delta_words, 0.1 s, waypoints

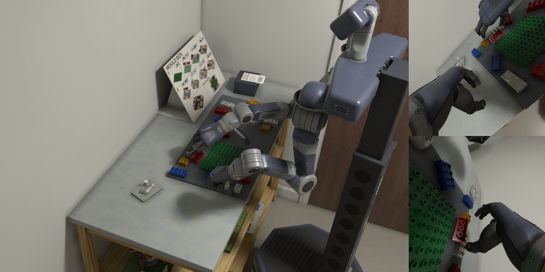R 6 1197 1444, -59 76 26, -58 -17 -80, 71, tips 15 4 124, 24 90 125, 6 90 125, -10 40 66, -21 39 59. L 99 1189 1197, 0 100 0, 83 0 -55, 40, tips 15 -19 124, 24 -74 125, 6 -74 125, -10 -40 66, -21 -39 59. Base. Camera 1269, 2 62 79, 100 -3 0

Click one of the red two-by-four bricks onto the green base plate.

R right 6 down 6 away 2 tipaway 9 ccw 7 close 1t500500500i500500500m500500500r500500500l500500500 L near 1 cw 1t500500500i500501500m500500500r500500501l500500500 B500501500
